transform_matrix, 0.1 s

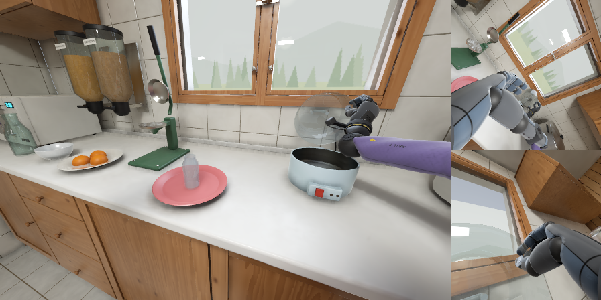R 553 -698 271, 78 -62 7, -44 -47 76, 2, tips 19 29 106, 26 47 107, 7 47 107. L 448 42 492, -32 -94 9, -91 33 25, 83, tips 17 11 104, 26 -92 107, 7 -92 107. Camera 227 -41 318, 85 -39 -36, -42 -91 0
right matrix: 0.444 -0.444 0.778 0.553 0.626 -0.468 -0.624 -0.698 0.641 0.764 0.071 0.271; gripper: 0.002; thumb: 0.019 0.029 0.106; index: 0.026 0.047 0.107; middle: 0.007 0.047 0.107
left matrix: 0.268 -0.910 -0.317 0.448 -0.001 0.329 -0.944 0.042 0.963 0.253 0.087 0.492; gripper: 0.083; thumb: 0.017 0.011 0.104; index: 0.026 -0.092 0.107; middle: 0.007 -0.092 0.107

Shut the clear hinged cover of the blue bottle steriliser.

right matrix: 0.500 -0.482 0.720 0.524 0.623 -0.378 -0.685 -0.665 0.602 0.791 0.111 0.261; gripper: 0.000; thumb: 0.019 0.045 0.100; index: 0.026 0.034 0.101; middle: 0.007 0.039 0.104
left matrix: 0.268 -0.910 -0.316 0.448 0.000 0.328 -0.945 0.042 0.963 0.253 0.088 0.492
